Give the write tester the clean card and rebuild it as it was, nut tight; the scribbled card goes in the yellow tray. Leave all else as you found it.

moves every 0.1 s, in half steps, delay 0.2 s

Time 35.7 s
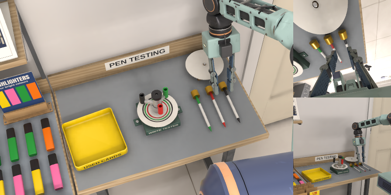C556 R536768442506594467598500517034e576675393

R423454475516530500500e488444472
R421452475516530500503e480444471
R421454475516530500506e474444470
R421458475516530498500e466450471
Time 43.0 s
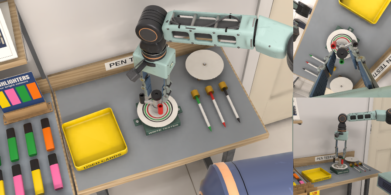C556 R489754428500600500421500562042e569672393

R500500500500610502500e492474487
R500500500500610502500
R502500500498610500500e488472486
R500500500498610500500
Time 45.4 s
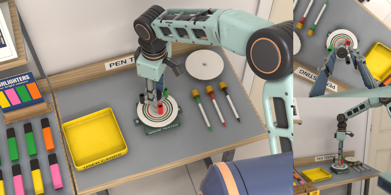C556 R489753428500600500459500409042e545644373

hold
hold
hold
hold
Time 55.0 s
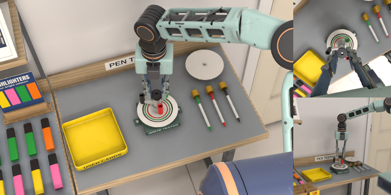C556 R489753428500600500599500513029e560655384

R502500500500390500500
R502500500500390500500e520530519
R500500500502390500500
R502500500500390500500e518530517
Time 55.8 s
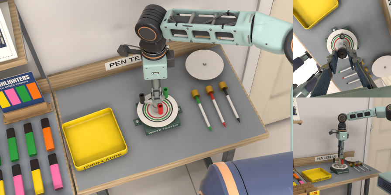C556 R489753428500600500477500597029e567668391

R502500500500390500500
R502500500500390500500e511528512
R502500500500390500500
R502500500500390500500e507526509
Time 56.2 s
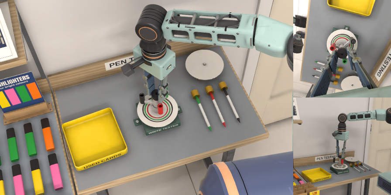C556 R489753428500600500412500548029e570674394

R502500500500388500500
R502500500500390500500e507526509
R502500500500390500500
R502500500500390500500e505524507
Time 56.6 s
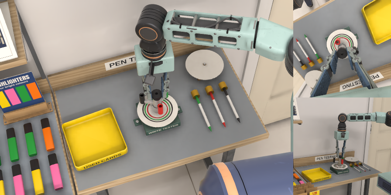C556 R489753428500600500403500477029e570678395

R502500500500390500500
R502500500500414500500e503518505
R502500500500458500500
hold
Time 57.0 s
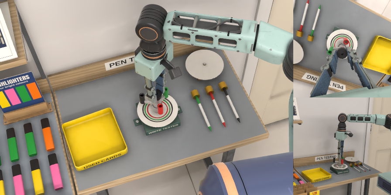C556 R489753428500600500455500411029e571684397

hold
R502500500500502500513
hold
hold
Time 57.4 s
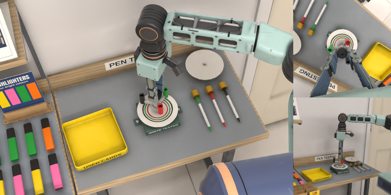C556 R489753428500600500459500409031e571685397

R498500498500500500500
R498500500500506500500
R500500500500544500500
R500500500500584500500e499486496
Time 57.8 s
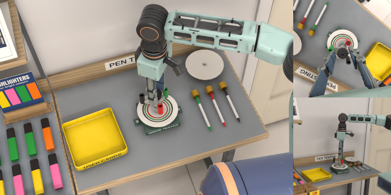C556 R489753428500600500457500410042e571685397

R500500500500600500500
R498500500500604500500e497480494
R498500500500604500500
R498500500500604502500e497478494
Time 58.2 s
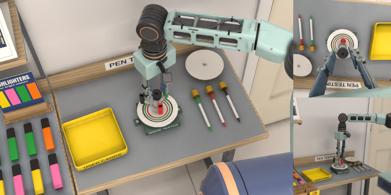C556 R489753428500600500414500450042e571682396

R502500500500602500500
R502500500500604500500e495478491
R500498500500604500500
R500500498500604500500e493476491
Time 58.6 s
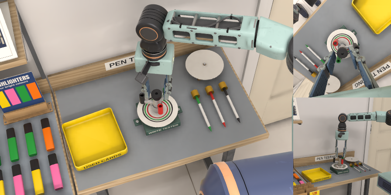C556 R489753428500600500406500535042e570675394

R500500500500602500500
R500500500500602502500
R500500500500604502500e491476489
R500500500500604500500
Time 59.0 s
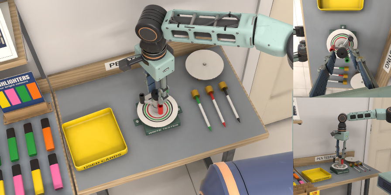C556 R489753428500600500459500591042e568669392

R500500500498602500500e487476488
R498498498500604500500
R500500500500604500500e486474486
R500500500500602500500
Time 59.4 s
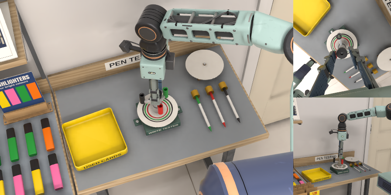C556 R489753428500600500536500593042e565663389

R500500500500602502500
R500498500500604502500e486476484
R500500500500604500500
R500500502500602500500
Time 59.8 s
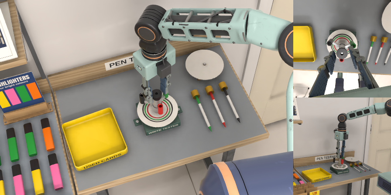C556 R489753428500600500591500541042e562658385

R500498500500602500500e482478483
R500500500500604500500
R500500500500604500500
R498500500500604500500e480480483
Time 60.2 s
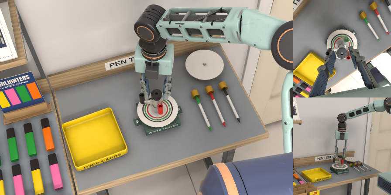C556 R489753428500600500593500464042e557653381

R500500500500604502500
R502500502500596502500
R500498498500558500500
R500500500500520500500
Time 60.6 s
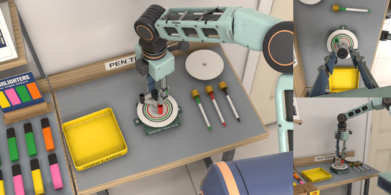C556 R489753428500600500542500409042e552648377

R500502500
R500500500500500500476
hold
hold
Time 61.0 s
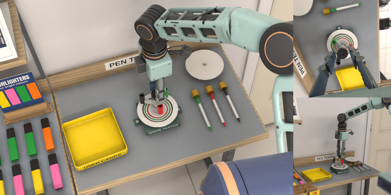C556 R489753428500600500534500406042e552647377

hold
hold
hold
R500500500500492500500
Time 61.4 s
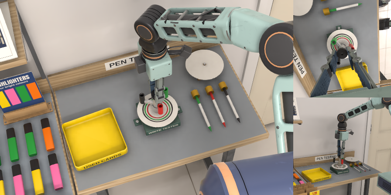C556 R489753428500600500534500406029e551647377

R500500500500456500500e513512512
R500500500500418500500
R500500500500400500500
R500500500500396500500e523522521
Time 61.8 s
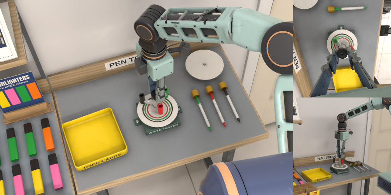C556 R489753428500600500562500422029e554649378

R500500500500398500500
R500500500500396500500e524526519
R500500500500396500500
R500500500500396500500e524526519
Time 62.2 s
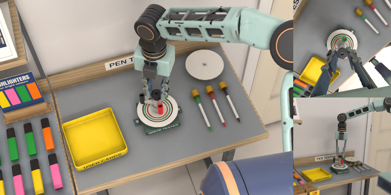C556 R489753428500600500598500478029e557653382

R502500500500396500500
R502500500500398500500
R502500500502396500500e520528517
R502500500500396500500
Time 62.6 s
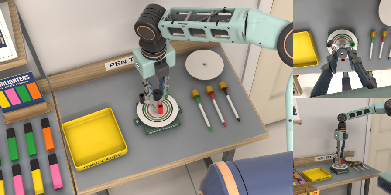C556 R489753428500600500578500562029e563659386

R502500500500398500500
R502500500500396500500e516528514
R502500500500396500500
R502500500500396500500e514530514
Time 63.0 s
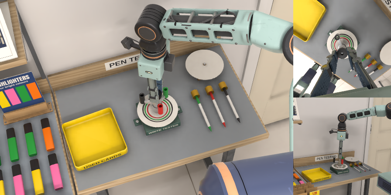C556 R489753428500600500511500599029e566666390

R502500500500398500500
R502500500500398500500e511526512
R502500500500396500500
R502500502500398500500e509528511
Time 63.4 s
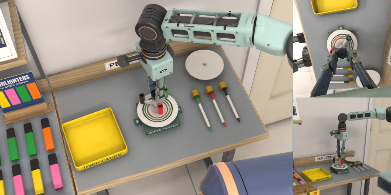C556 R489753428500600500437500578029e569672393

R502500502502396500500
R502500502502396500500e509526509
R502500502500396500500
R502500502500396500500e505524509
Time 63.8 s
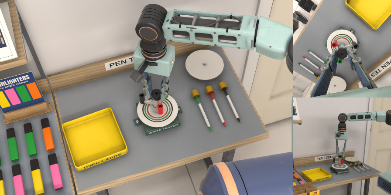C556 R489753428500600500401500511029e570677395

R502500502502396500500
R502500502502396500500e505522507
R502500502502396500500
R502500502500404500500e503520505
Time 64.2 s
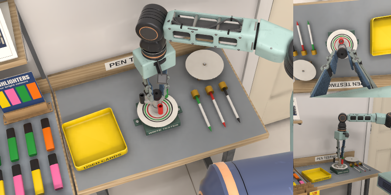C556 R489753428500600500416500445029e571681396

R502500502500440500500
hold
hold
R502500502500500500500
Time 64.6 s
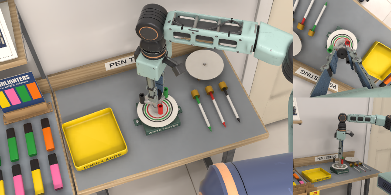C556 R489753428500600500458500409029e571685398

hold
hold
R502500502500502500513
hold
hold
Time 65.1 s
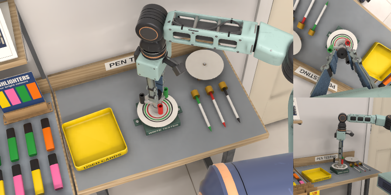C556 R489753428500600500459500409029e571685398

R498500498500500502500
R496500497500508502500
R498500498500546500500
R500500500500588500500e499484496
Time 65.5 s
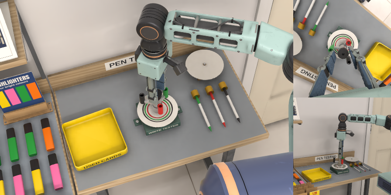C556 R489753428500600500458500409042e572685397

R500500500500606500500
R500500500500608500500e497478494
R500500498500612500500
R500500500500610500500e495480493
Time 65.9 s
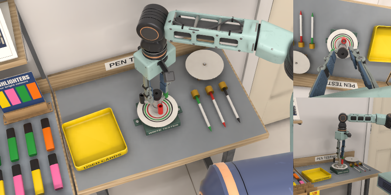C556 R489753428500600500412500453042e571680396

R500500500500610500500
R498500500500612502500
R500500500500610500500e493474489
R500500500498610500500
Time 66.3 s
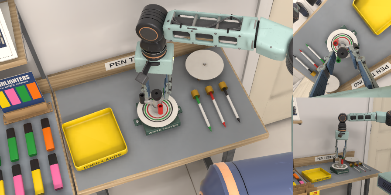C556 R489753428500600500403500524042e570677395

R500500500498610502500e493474489
R502498500500610500500
R500500500500610500500e489474488
R498500500500610500500
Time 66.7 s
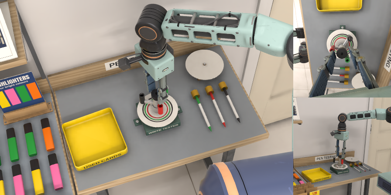C556 R489753428500600500463500593042e568668391

R500500500500608500500e488472486
R500498500500610500500
R500500500500610500500e486474484
R500500500500610500500
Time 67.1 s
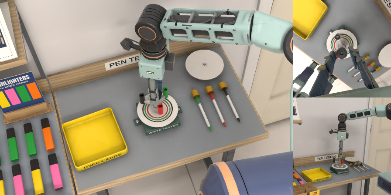C556 R489753428500600500534500594042e566664389

R500500500500610502500
R500498500500610502500e482472481
R500500500500608500500
R500500500500610500500e478478483
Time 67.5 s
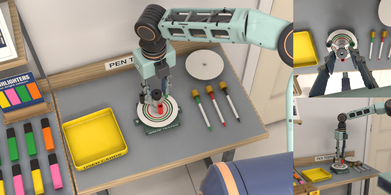C556 R489753428500600500593500537042e562657385

R500500500500610500500
R502500500500610500500
R500500500500608500500e476478483
R500500500500610500500
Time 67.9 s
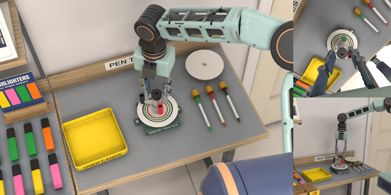C556 R489753428500600500585500447042e555651380

R500500500500610502500
R498498500500608502500e478484481
R500498500500610500500
R500500500500602500500
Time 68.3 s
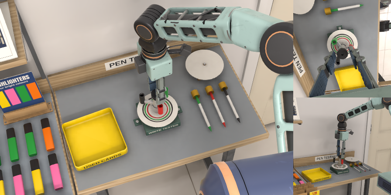C556 R489753428500600500518500402042e550647376

R498500500500564500500e487494492
R500500500500522500500
hold
R500500500500500500476
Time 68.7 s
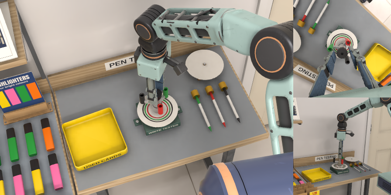C556 R489753428500600500459500409042e547645373

hold
hold
hold
hold
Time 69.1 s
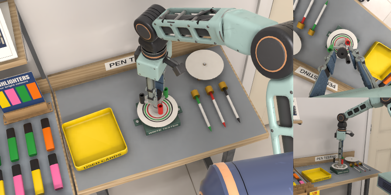C556 R489753428500600500458500409030e547645373

hold
R500500500500492500500
R500500500500452500500
R502500500500412500500
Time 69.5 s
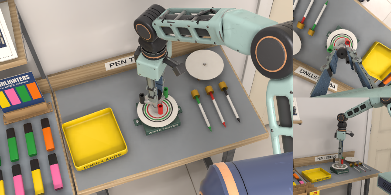C556 R489753428500600500459500409029e547645374

R502500500500394500500e526516520
R502500500500390500500
R502500500500392500500e528518520
R502500500502390500500
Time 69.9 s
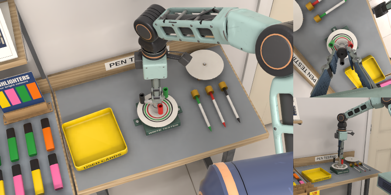C556 R489753428500600500513500401029e551647376

R502498500502390500500e528522520
R502498500502390500500
R502498500502390500500
R502496500502390500500e524524519
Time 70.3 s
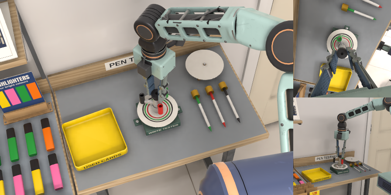C556 R489753428500600500588500452029e558653381

R502496500500392500500
R502496502500390500500
R502496500500390500500e522528519
R502494500500398500500
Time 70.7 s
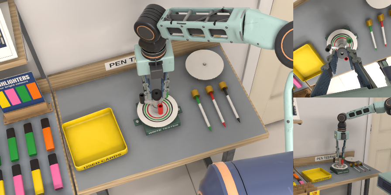C556 R489753428500600500598500522029e561657385

R502494500500436500500
R500500500500478500500
hold
hold
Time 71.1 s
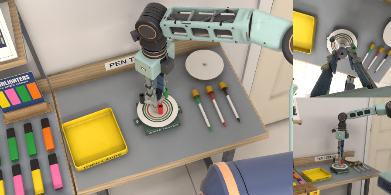C556 R489752428500600500560500580029e565662388

R500476502
R501456510500504500500
R502464541500512500500e489506505
R502490571500520500500e479528519
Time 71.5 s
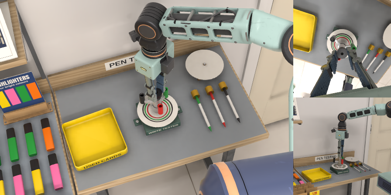C556 R489750428500600500560500580029e565661387

R503522583500524500500e472540526
R504546577502526500500e470546526
R503568563502526500500e476550525
R503580553502526500500e478552525
